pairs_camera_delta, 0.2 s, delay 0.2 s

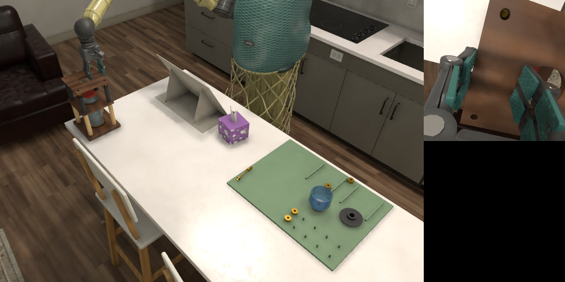R -557 -322 1761, 0 74 67, -76 43 -48, 52. Base. Camera 1250, 1 -74 -67

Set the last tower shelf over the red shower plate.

position x=+0 y=+4 z=+3 rotation rx=+2.0 ry=-0.1 rz=-0.1 grip=-10 | base forward=+0 left=+0 turn_left=+0.0
